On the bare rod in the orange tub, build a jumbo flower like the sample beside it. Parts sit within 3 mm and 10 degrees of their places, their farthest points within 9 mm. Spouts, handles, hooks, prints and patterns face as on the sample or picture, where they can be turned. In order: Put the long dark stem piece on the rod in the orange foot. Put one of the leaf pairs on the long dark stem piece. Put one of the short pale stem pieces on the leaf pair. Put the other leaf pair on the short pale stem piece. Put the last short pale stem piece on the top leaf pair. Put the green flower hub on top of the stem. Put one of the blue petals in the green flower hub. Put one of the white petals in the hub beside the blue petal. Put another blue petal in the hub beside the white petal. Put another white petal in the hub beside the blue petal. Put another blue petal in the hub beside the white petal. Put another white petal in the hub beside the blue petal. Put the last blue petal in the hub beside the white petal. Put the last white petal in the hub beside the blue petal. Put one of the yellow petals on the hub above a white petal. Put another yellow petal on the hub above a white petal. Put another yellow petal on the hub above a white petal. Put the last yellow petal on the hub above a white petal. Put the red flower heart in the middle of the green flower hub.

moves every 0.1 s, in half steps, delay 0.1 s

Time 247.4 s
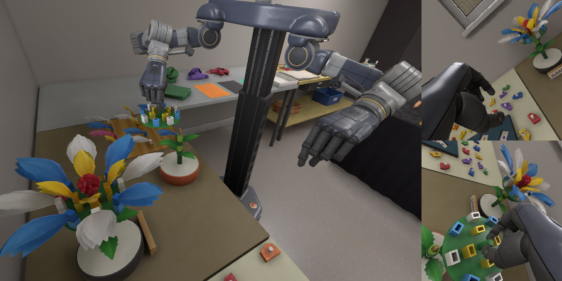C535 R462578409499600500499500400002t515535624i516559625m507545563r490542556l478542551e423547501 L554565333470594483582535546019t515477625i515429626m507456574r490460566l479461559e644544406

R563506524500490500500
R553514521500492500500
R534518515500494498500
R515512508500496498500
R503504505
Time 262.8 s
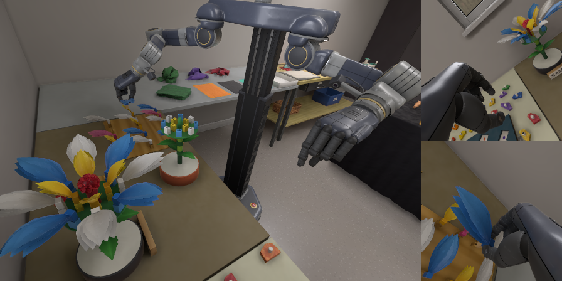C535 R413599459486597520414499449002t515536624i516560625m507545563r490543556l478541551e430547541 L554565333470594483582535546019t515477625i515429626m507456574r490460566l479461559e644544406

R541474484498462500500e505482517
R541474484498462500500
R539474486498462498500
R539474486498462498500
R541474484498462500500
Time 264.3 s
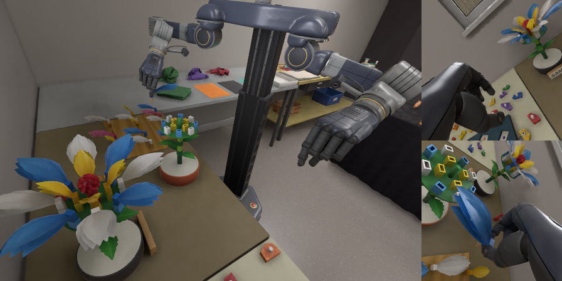C535 R446581443478597497507498400002t516536624i516560625m507545563r490543556l478541551e432535546 L554565333470594483582535546019t515477625i515429626m507456574r490460566l479461559e644545406

R545490483498464500500
R543494485500464498500t500507498
R541496484500464498500
R539498484500466498500
R535500485500466498500
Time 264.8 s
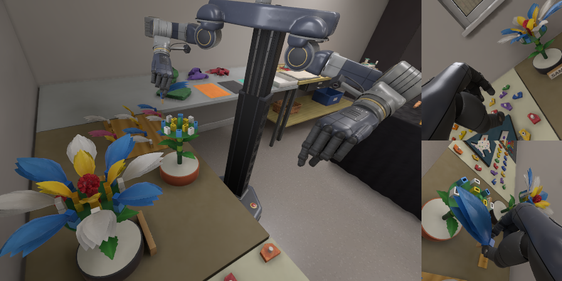C535 R458579438481598489541498409002t515536624i516560625m507545563r490543556l478541551e428535539 L554565333470594483582535546019t515477625i515429626m507456574r490460566l479461559e644545406

R534502487500464500500e487512470
R534502489498464500500e491512464
R530500489500462498500e490516462
R526502490500462498500e490518464
R522504491500462498500
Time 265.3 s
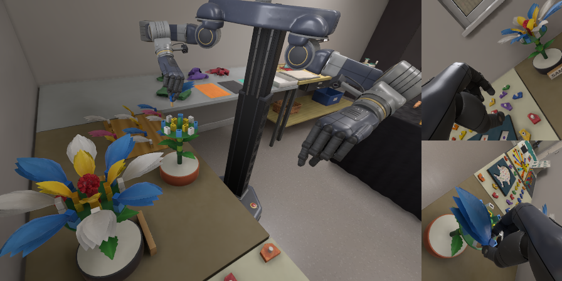C535 R467579433487598484570497428002t515536624i516560625m507545563r490543556l478541551e425539529 L554565333470594483582535546019t515477625i515429626m507456574r490460566l479461559e644544406

R519502493500462500500
R517502495500462500500
R515504496500462498500
R511504498500462498500e498510463
R508504499500462500500
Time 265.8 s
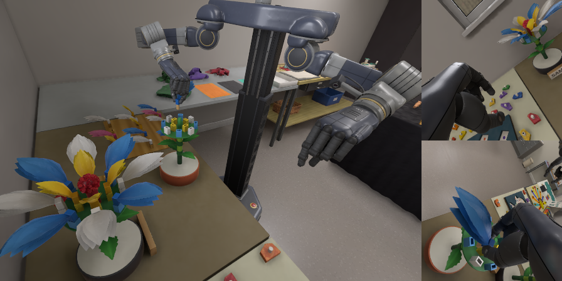C535 R473580430495598480591497458002t515536624i516560625m507545563r490543556l478541551e423545519 L554565333470594483582535546019t515477625i515429626m507456574r490460566l479461559e644545406

R506504499500462500500
R504504499500462500500
R502504500500464500500
R502506502502468500500e499498465
R502504502502472500500
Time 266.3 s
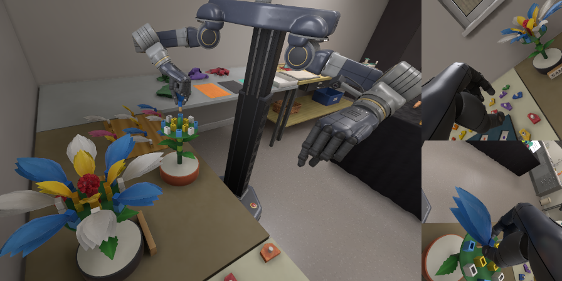C535 R475581429502598480600496493002t515536624i516560625m507545563r490543556l478541551e423547509 L554565333470594483582535546019t515477625i515429626m507456574r490460566l479461559e644544406

R500502502500482500500
hold
hold
hold
hold
hold
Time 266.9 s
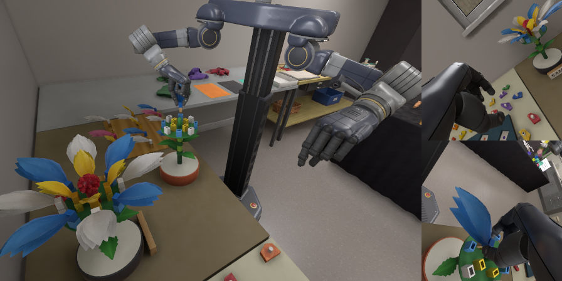C535 R475582429505598481600496507002t515536624i516560625m507545563r490543556l478541551e423547505 L554565333470594483582535546019t515477625i515429626m507456574r490460566l479461559e644544406

R499500504
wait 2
R499498504500498500500
hold
R500500502
R502506502500500502500
R501512504499498504500
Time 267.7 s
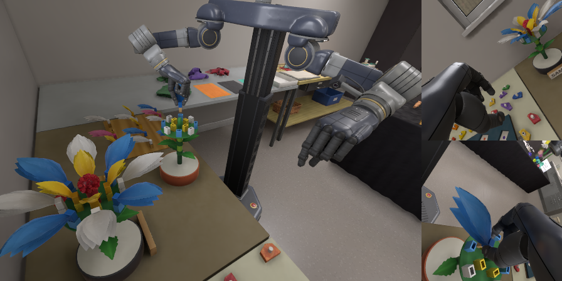C535 R474582430505598481600496508002t515536624i516560625m507545563r490543556l478541551e423547505 L554565333470594483582535546019t515477625i515429626m507456574r490460566l479461559e644544406

R501512504
R499512504498500502500
R499514504496500501500
R501514506494502499500
R500514510492504499500
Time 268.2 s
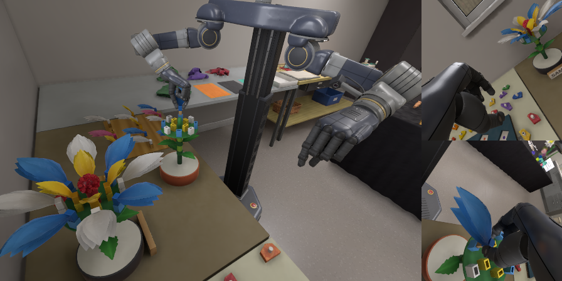C535 R475586430503598479600499508002t515536624i516560625m507545563r490543556l478541551e423549506 L554565333470594483582535546019t515477625i515429626m507456574r490460566l479461559e644544406

R498514510490504500500
R499510506
hold
hold
R500508500t501509497i502491497e500498498
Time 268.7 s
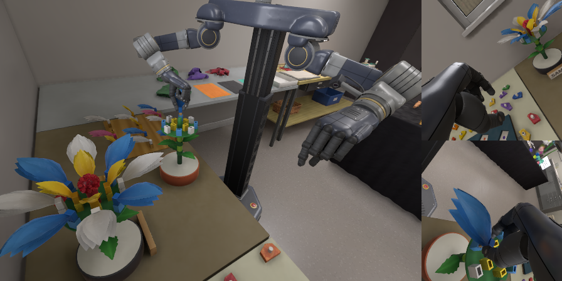C535 R475588431503596474600499506002t515536624i516560625m507545563r490543556l478541551e424552510 L554565333470594483582535546019t515477625i515429626m507456574r490460566l479461559e644544406

R500514502500502500500t501513496i502488496e499498504
R500518502i502487496
R500518502500502502500
R500512502
hold
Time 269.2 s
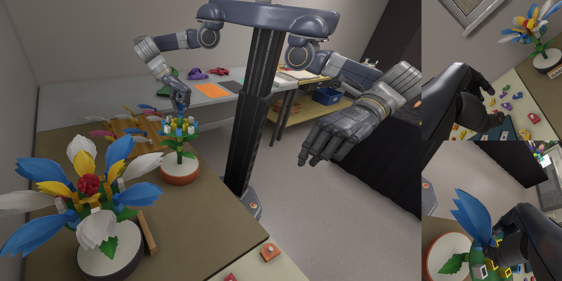C535 R475592431502596474600499505001t514537624i516560625m507545563r490543556l478541551e424552511 L554565333470594483582535546019t515477625i515429626m507456574r490460566l479461559e644544406

R500502500500496500500t502512496
R500498500500492500500t502509497i502490497
Rt500503499i500497499
Rt500499500i500501500
Rt499498500i499502500
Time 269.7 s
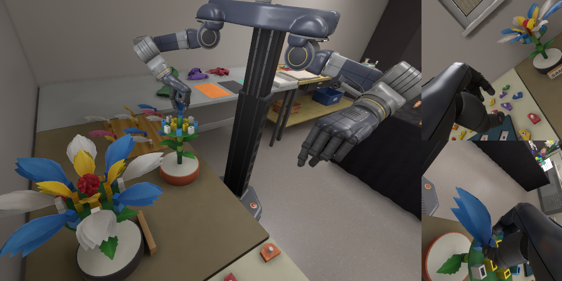C535 R475591430503597474600499508002t515536624i516560625m507545563r490543556l478541551e424552510 L554565333470594483582535546019t515477625i515429626m507456574r490460566l479461559e644544406

Rt500497500i500503500
Rt500497500i500503500
Rt500498500
Rt500497500i500501500m500499504r500498504l500499502
R500494502m500499506r500499503l500498505
R501478496t501498500m500497506r500498507
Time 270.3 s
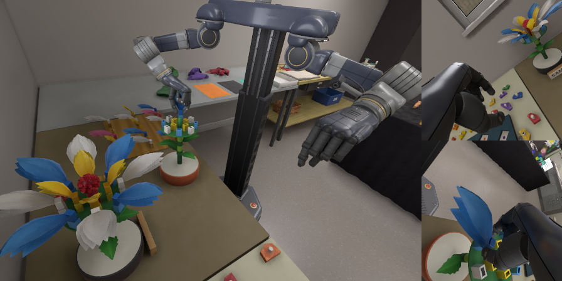C535 R475591430503597474600499508008t514531624i515564625m507544565r490542558l478541552e424552510 L554565333470594483582535546019t515477625i515429626m507456574r490460566l479461559e644544406

R502462490m499498505
R501472492m499499504r500500504l501500502
Rt500499500r500500502
Rm500500502r500500502l501500502
Rm500501502l500500502
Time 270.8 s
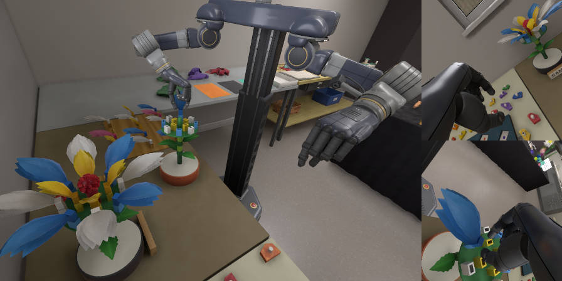C535 R475586428503597474600499508009t515529624i516564625m506542572r490541564l479539557e423550507 L554565333470594483582535546019t515477625i515429626m507456574r490460566l479461559e644544406

R501498504r500500502
R501492504l500500501
R500484502t500497500i499503500m500501501
R500476500500508500500
R500468500500516500500e494476509
R497466504500524500500i500501500
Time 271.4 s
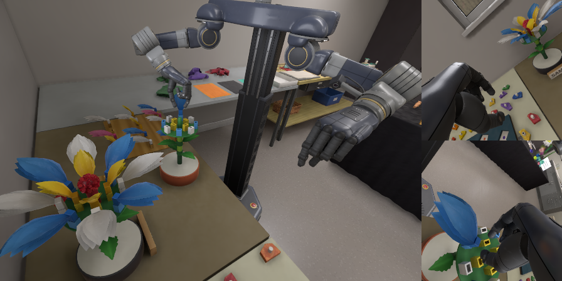C535 R475583428502597474600500506013t515527624i515566625m506543574r490541566l478539559e423549507 L554565333470594483582535546019t515477625i515429626m507456574r490460566l479461559e644544406

R493468505500530500500
R483478507500536500500
R472492508500538500500
R466502509498538500500e505496547
R462506510498538500500e506494550
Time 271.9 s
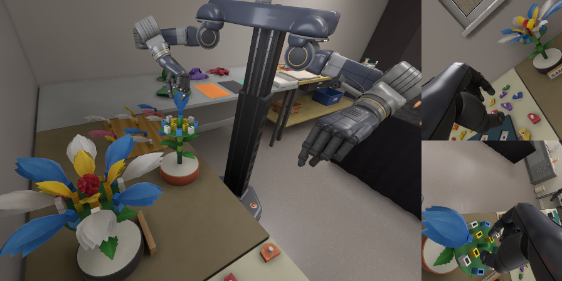C535 R471576429494597475597500476014t515526624i515567625m506544574r490541566l478539559e423544515 L554565333470594483582535546019t515477625i515429626m507456574r490460566l479461559e644544406

R460508510500538500500e507496546
R460510510500538500500e508496542
R460512510500538500500
R458514510500538500500
R458514510500536502500
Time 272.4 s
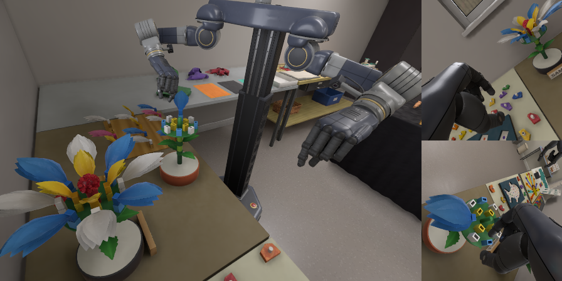C535 R460579431486597478582499443014t515526624i515567625m506544574r490541566l478539559e425543528 L554565333470594483582535546019t515477625i515429626m507456574r490460566l479461559e644545406

R456514511500536502500
R456514511500538500500
R456516509500538500500e510492528
R456518509500538500500e509488522
R456518511500538502500
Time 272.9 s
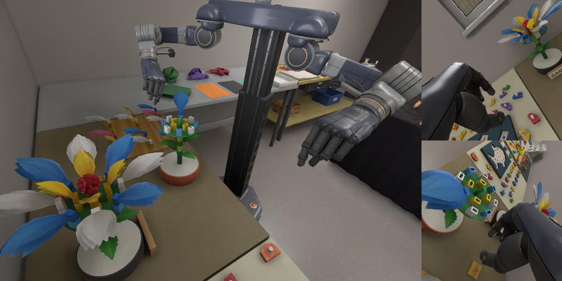C535 R447583434479597485557500418014t515526624i515567625m506544574r490541566l478539559e428542537 L554565333470594483582535546019t515477625i515429626m507456574r490460566l479461559e644544406

R456516511500538502500
R456516511500538500500
R456516511500538500500
R456516511500538502500
R457516514500538502500e503502507
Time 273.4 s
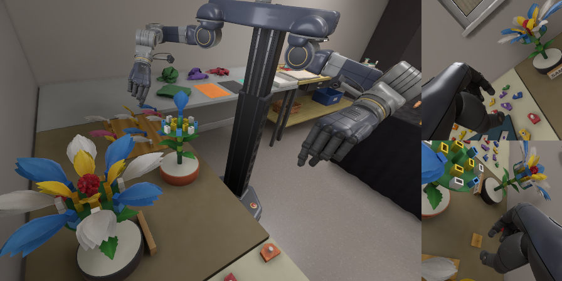C535 R434588437475597494523500403014t515526624i515567625m506544574r490541566l478539559e430542542 L554565333470594483582535546019t515477625i515429626m507456574r490460566l479461559e644544406

R459518516500538500500e503506505
R459518516500538500500e502510500
R459518518500538500500e502512500
R458516520500538502500
R460516520500538502500
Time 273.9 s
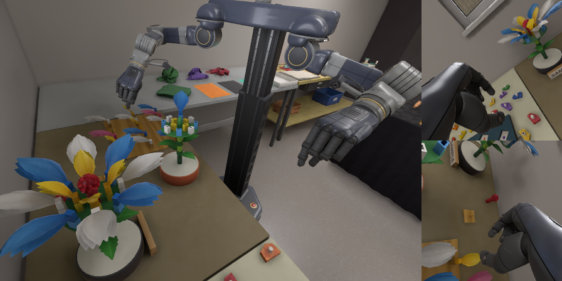C535 R423593441474597503487500401014t515526624i515567625m506544574r490541566l478539559e431544543 L554565333470594483582535546019t515477625i515429626m507456574r490460566l479461559e644544406

R462516520500538500500
R462516522500538500500
R462518522500538500500
R462518524502538500500e497512491
R464516525502536500500e497510491
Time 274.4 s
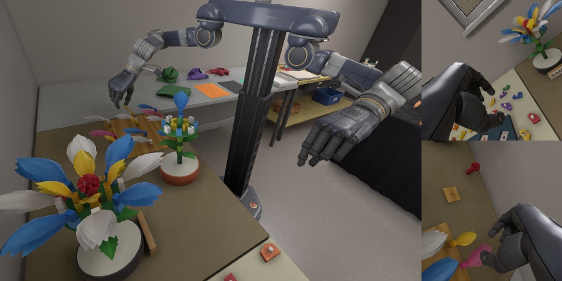C535 R411598447477596512452500412014t515526624i515567625m506544574r490541566l478539559e432550543 L554565333470594483582535546019t515477625i515429626m507456574r490460566l479461559e644544406

R465516527500538502500e499512492
R465516529500538502500
R465516531500538500500
R467516531500538500500
R467518531502538500500
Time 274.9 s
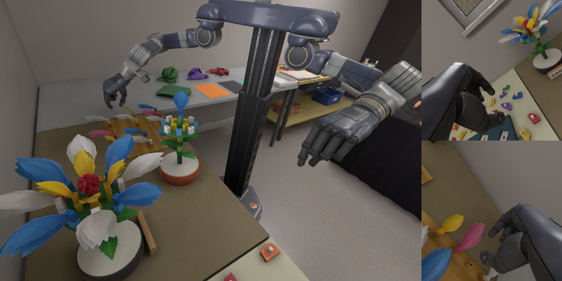C535 R402603454483596520424500435014t515526624i515567625m506544574r490541566l478539559e432553541 L554565333470594483582535546019t515477625i515429626m507456574r490460566l479461559e644544406

R468518533502536500500
R468516533500538502500e499510492
R468516535500538502500e498506489
R470516538500538500500
R469516540500538500500
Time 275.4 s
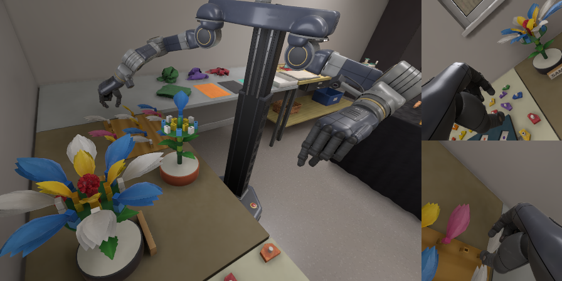C535 R392609464492596526405500470014t515526624i515567625m506544574r490541566l478539559e432558538 L554565333470594483582535546019t515477625i515429626m507456574r490460566l479461559e644544406

R470518538502538500500
R470518536502538500500
R470518536500536500500
R470518538500536500500e498506488
R472518536500538500500e495504483
